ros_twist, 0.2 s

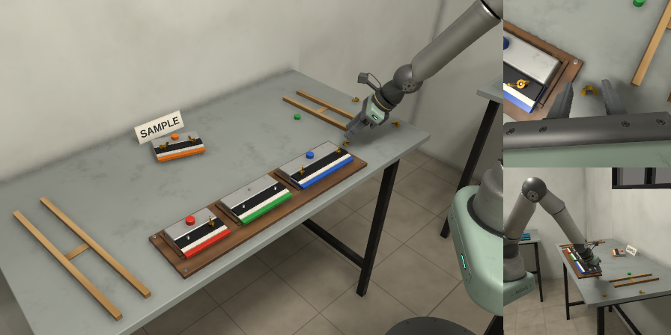R 383 -328 56, 57 -6 -82, -11 -99 0, 40. Camera 481 813 768, 13 -78 -61, -99 -17 0

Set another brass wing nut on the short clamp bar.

twist: {linear: {x: 0.000, y: 0.000, z: -0.001}, angular: {x: 0.00, y: -0.01, z: 0.01}}
gripper: {position: 0.040}
